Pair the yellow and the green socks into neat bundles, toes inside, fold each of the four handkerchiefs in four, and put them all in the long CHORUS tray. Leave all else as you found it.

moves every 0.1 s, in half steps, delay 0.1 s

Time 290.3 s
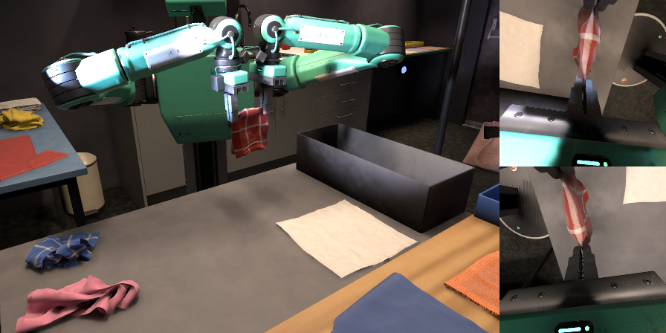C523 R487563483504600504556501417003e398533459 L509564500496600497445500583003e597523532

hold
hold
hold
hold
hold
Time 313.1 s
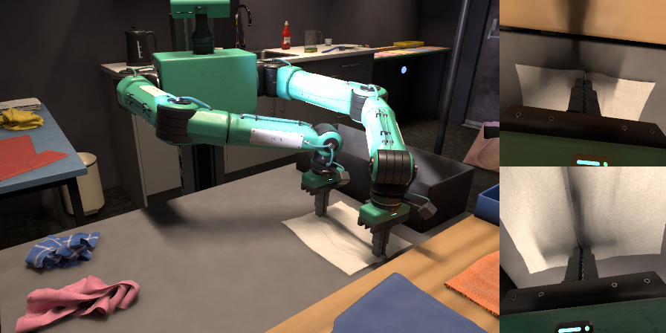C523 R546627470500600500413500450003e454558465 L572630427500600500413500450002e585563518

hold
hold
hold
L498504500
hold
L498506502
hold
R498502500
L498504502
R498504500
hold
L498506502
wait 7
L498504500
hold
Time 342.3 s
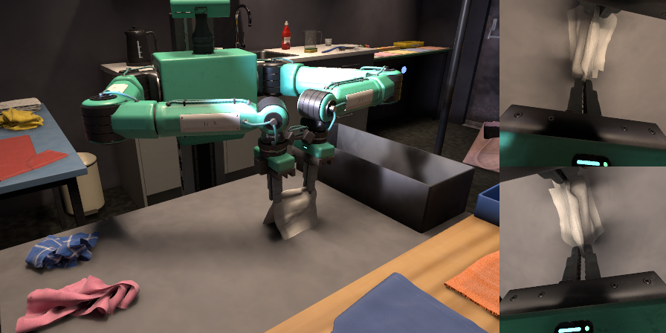C523 R513603450504600503548501412008e418551452 L536604464495600497451500587003e600551535

R498476500 L498476502
R498490502
hold
R498498502
hold
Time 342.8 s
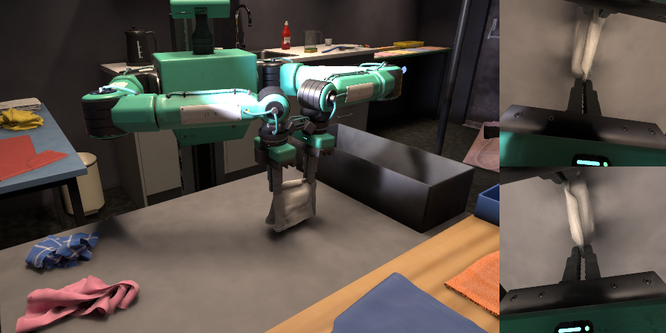C523 R513599450504600503548501412008e418549452 L535600464495600497451500587003e600550535

L498498502
hold
hold
hold
hold
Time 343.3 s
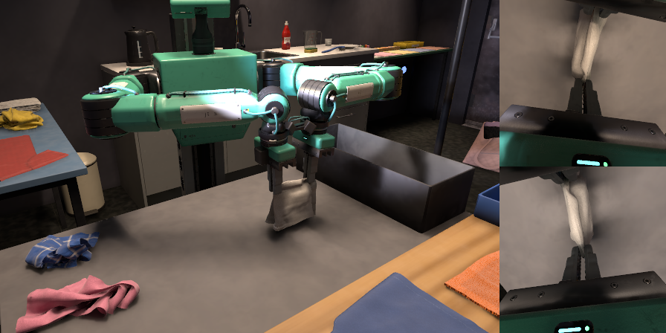C523 R513599450504600503548501412008e418549452 L536600464495600497451500587003e600550535

hold
hold
hold
hold
hold
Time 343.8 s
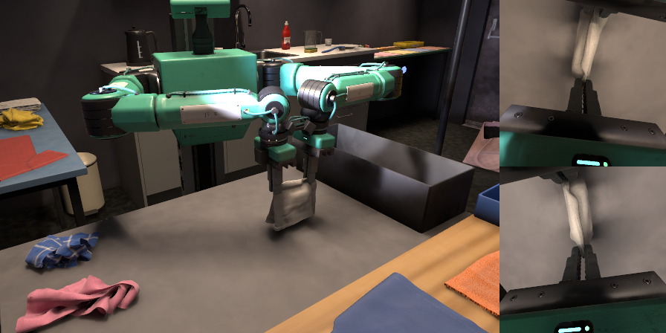C523 R513599450504600503548501412008e418549452 L536600464495600497451500587003e600550535

hold
R497482505 L497482507
R496466511 L496466511500502500500
R493446519 L496446521
R495438529500502498500e501464504 L495438529
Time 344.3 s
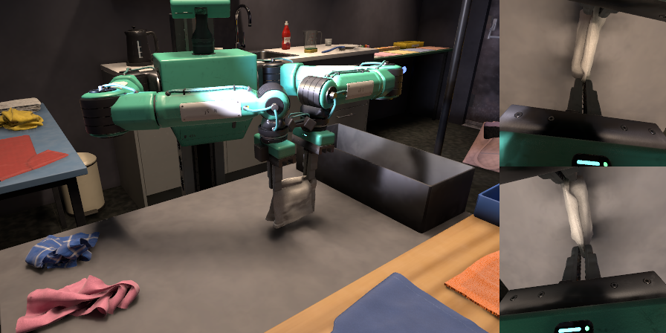C523 R513596451504600503548501412008e418548452 L535597465495600497452500587003e600549536

R496434537 L498436537502502498500
R497438541 L501438542
R500442545500502500500 L502442546500502500500
R501444551 L502446548500502500500
R502448557500504500500 L504450554502504500500e513476530
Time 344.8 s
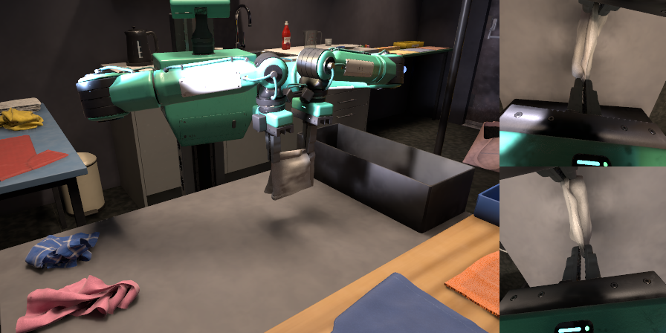C523 R512581460505600502547500412008e418539453 L536582474496600497453500588003e603542541

R502454559500504500500 L506454558502506500500
R505460562502504500500 L509460561500506500500
R507464564502504500500 L511466561500504500500
R508468568500504500500e527472514 L513470563502504500500
R510472565500504500500e527468516 L513470563502504500500
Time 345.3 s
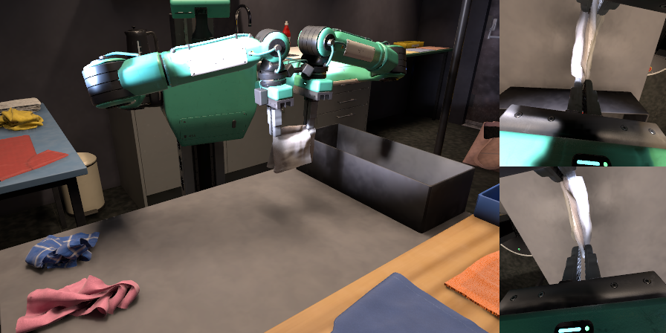C523 R514569476505600503544500410007e422532456 L538571489495600497456500590003e607538551

R509476561500504502500e527478514 L510474559500504500500
R507480554500504500500 L509480553500504498500
R503486542 L507486539
R501490530 L505490528502502500500
R499494514
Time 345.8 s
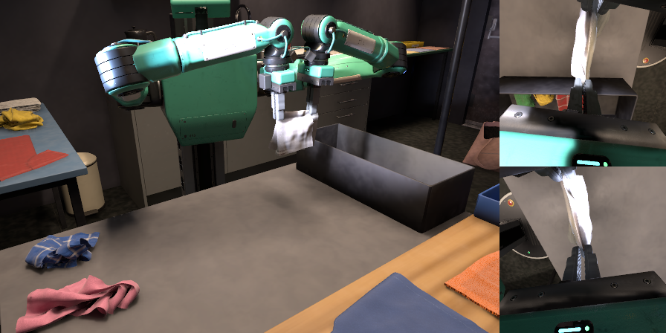C523 R517564490505600502541499409007e428526459 L541565503496600497459501591003e611537561

R499498504 L499498506
hold
hold
hold
hold
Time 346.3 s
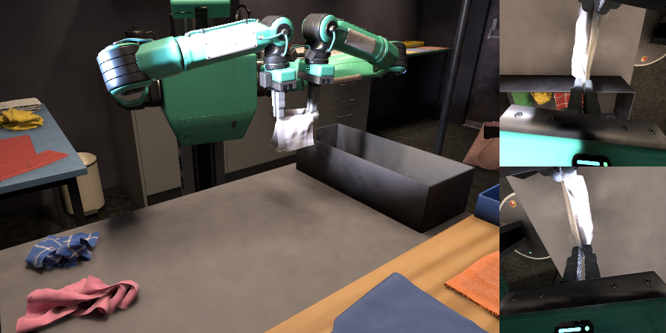C523 R518564492505600502541500409007e429526459 L542565504495600498460500592003e612537562

L498498500
B500500504
B500500516
B500500535
B500500551
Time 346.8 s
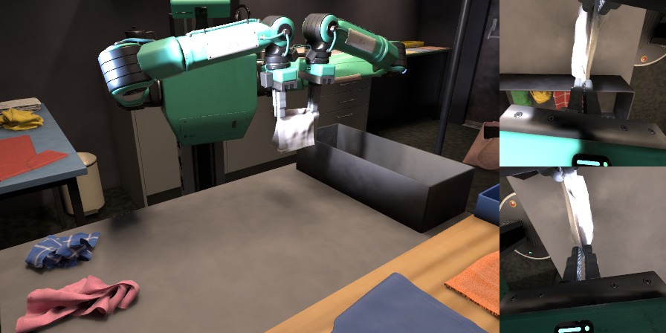C523 R519564493505600502543500410007e431526459 L543565505495600498458500591003e612537565

B500500559
B500500556
R496498499500502500500 B500500547
B500500530
hold
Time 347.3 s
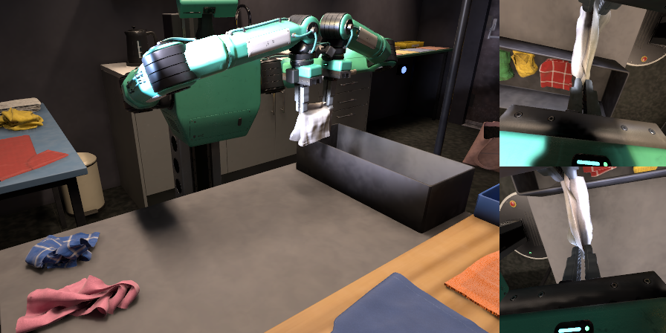C523 R536564507505600503558500419007e456526457 L557565524496600497442500581003e614537595

hold
hold
hold
hold
hold
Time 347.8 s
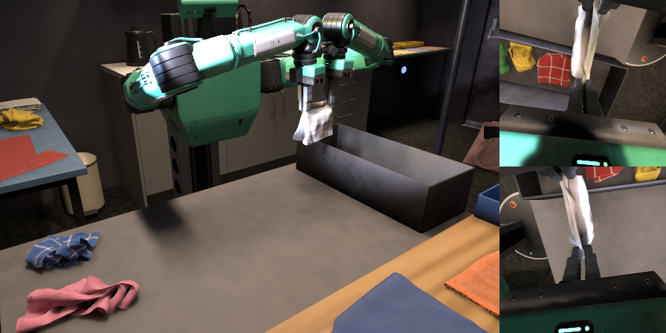C523 R537564508505600503560500420007e459526457 L558565526496600497440500580003e614537598

hold
hold
R502500514 L502498514
R509500529 L511500528
R519500547500502500500 L520502545500502500500
R524500557 L526502554
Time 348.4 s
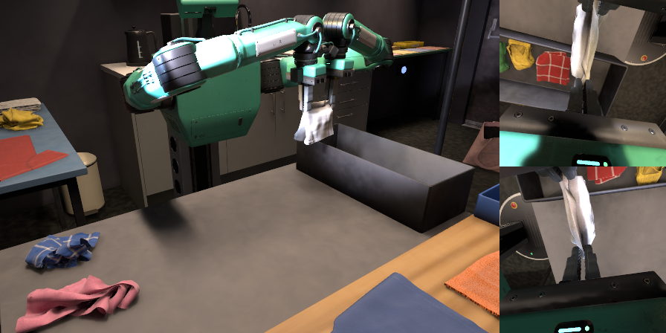C523 R539564511505600503560500420007e461526458 L559565528496600497440500580003e614537601

R525502561500502500500 L527502558500502500500
R523502561500502500500 L527502560500502498500
R523502561500504500500 L527502560500504498500
R525504561e542490541 L527502560
R525504561500502500500 L527504558
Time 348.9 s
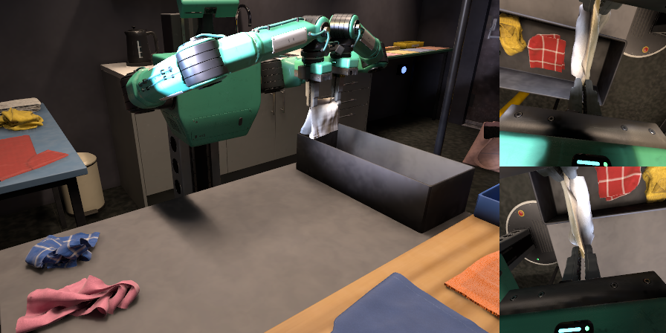C523 R546565526504600503558500418007e472524467 L567566543496600497442500582003e614542619

R525502559500502500500 L527502558502502500500
R522500555 L524502553
R519500547500502500500 L521502547
R513500536 L515502536500502498500
R507500525 L508500525
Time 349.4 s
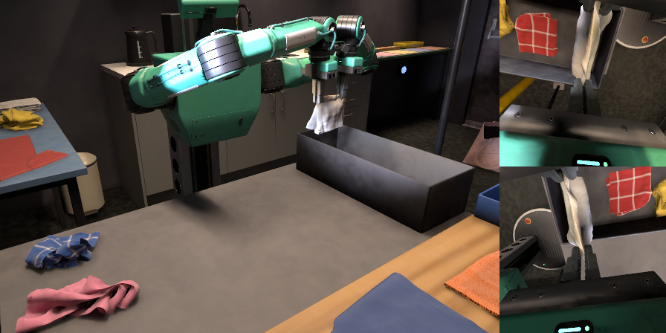C523 R553566542504600503556500417007e483523479 L575568558496600497444500583003e611548638

R502500512 L502498512
hold
L498498500
hold
hold
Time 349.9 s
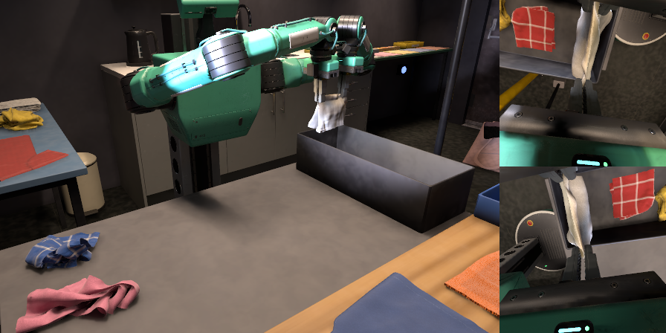C523 R554566544504600503556500417007e484523480 L576568560496600497444500583003e610548640

hold
R496498501
hold
hold
hold
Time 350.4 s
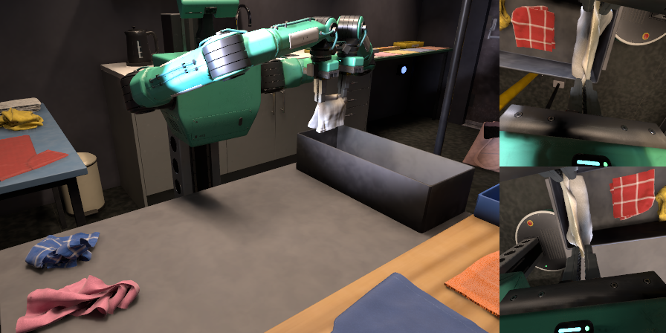C523 R554566544504600503556500417007e484523480 L576568560496600497444500583003e610548640

hold
hold
hold
hold
hold
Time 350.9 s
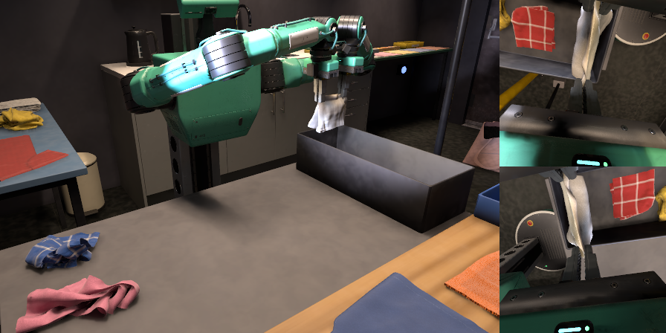C523 R554566544504600503556500417007e484523480 L576568560496600497444500583003e610548640

hold
hold
hold
hold
R496508501 L498508500
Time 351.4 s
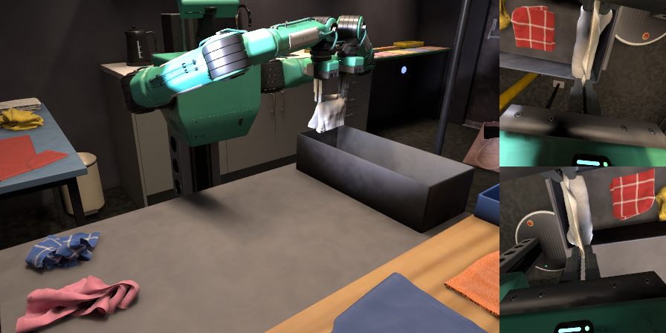C523 R554566544504600503556500417007e484523480 L576568560496600497444500583003e610548640

R496520501 L498520500502500502500
R496532501502500500500 L498532502
R496540501502500502500 L498540502502500502500
R496544499e503520493 L496544501502500502500
R494546501502500502500 L496544501502500502500
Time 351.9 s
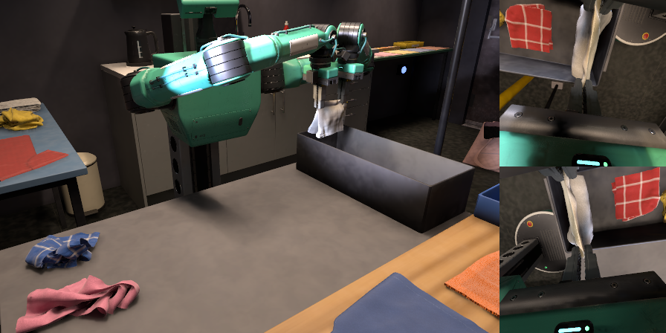C523 R554572544504600504556501417007e485526479 L576574560495600498444498583003e610550642

R494544501 L496544503502500502500
R494544503505500503500 L497544505504500501500
R495542505507500505500 L495544505507500505500
R491542508509500506500 L493542507509500506500
R490542510509500506500 L492542510511500506500
